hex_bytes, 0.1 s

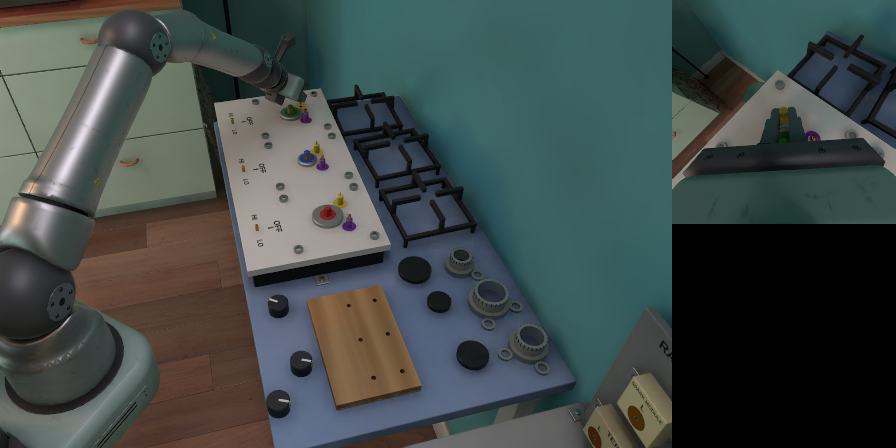R -91 755 1228, 36 71 61, 85 2 -53, 11. Base. Camera 854, 0 69 72, 100 0 0

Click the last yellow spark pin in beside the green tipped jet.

7FD7F4802800800800FEE800800800
